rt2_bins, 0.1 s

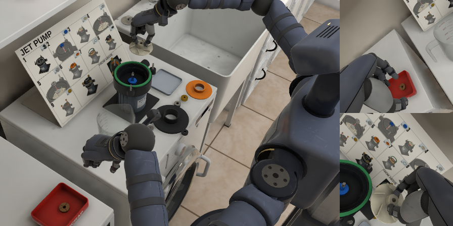R 651 -157 215, 0 0 -100, 97 26 0, 8, tips 15 31 124, 15 63 125, 7 45 63, -10 43 56, -22 42 51. L 462 322 216, 0 0 -100, -100 0 0, 25, tips 14 -19 125, 15 -74 125, 7 -43 74, -10 -40 66, -22 -39 60. Base. Camera 118 760 1059, 26 -61 -75, -87 -49 11

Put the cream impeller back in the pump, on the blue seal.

0 123 144 128 128 128 128 255 128 128 128 128 128 128 128 128 128 128 128 128 128 128 128 128 128 128 128 128 128 186 128 128 128 128 128 128 128 128 128 128 128 128 128 128 128 128 128 128
